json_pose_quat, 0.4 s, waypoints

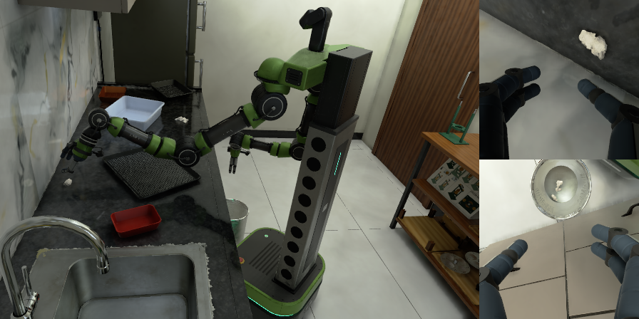R 457 -140 607, 4 0 -100, -54 84 -2, 75, tips 0 -47 146, 12 45 147, -12 46 147. L 601 775 950, 66 24 -71, -69 57 -45, 44, tips 0 31 145, 12 -30 147, -12 -30 147. Base. Camera -557 1364 1709, 47 -73 -50, -80 -59 11
{"right": {"position": [0.457, -0.140, 0.607], "rotation": [0.017, -0.281, 0.959, -0.005], "gripper": 0.075, "thumb": [0.000, -0.047, 0.146], "index": [0.012, 0.045, 0.147], "middle": [-0.012, 0.046, 0.147]}, "left": {"position": [0.601, 0.775, 0.950], "rotation": [0.374, -0.460, 0.803, -0.063], "gripper": 0.044, "thumb": [0.000, 0.031, 0.145], "index": [0.012, -0.030, 0.147], "middle": [-0.012, -0.030, 0.147]}, "base": [0.000, 0.000, 0.000]}

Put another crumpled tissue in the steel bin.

{"right": {"position": [0.496, -0.125, 0.749], "rotation": [0.006, -0.334, 0.943, 0.001], "gripper": 0.076, "thumb": [0.000, -0.047, 0.145], "index": [0.012, 0.046, 0.146], "middle": [-0.012, 0.046, 0.146]}, "left": {"position": [0.601, 0.777, 0.951], "rotation": [0.473, -0.665, 0.570, -0.097], "index": [0.012, -0.030, 0.146], "middle": [-0.012, -0.030, 0.146]}, "base": [0.000, 0.000, -0.001]}
